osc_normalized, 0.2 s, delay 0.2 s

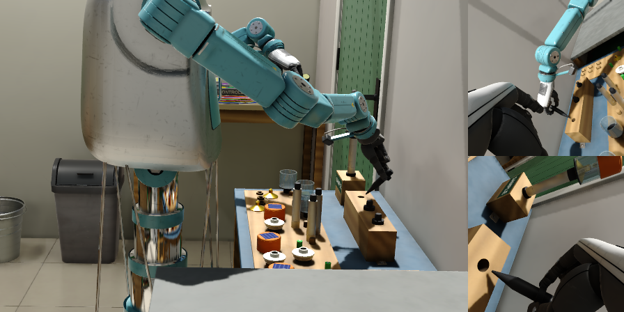R 570 82 905, 43 -19 -88, 40 92 0, 13, tips 14 27 124, 15 65 125, 6 45 63. L 344 293 1063, 17 -20 -97, -60 75 -26, 72, tips 15 12 123, 15 -105 124, 6 -44 74. Base. Camera 134 -1652 1404, 3 97 -26, 100 -2 3

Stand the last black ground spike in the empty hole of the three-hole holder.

[-0.047, 0.013, -0.041, 0.000, 0.000, 0.000, 1.00, 0.000, 0.000, 0.000, 0.000, 0.000, 0.000, 0.000, 0.000, 0.000, 0.000, 0.000, 0.000, 0.000, 0.000, 0.000, -0.50, 0.000, 0.000, 0.000, 0.000, 0.000, 0.000, 0.000, 0.000, 0.000, 0.000, 0.000, 0.000]
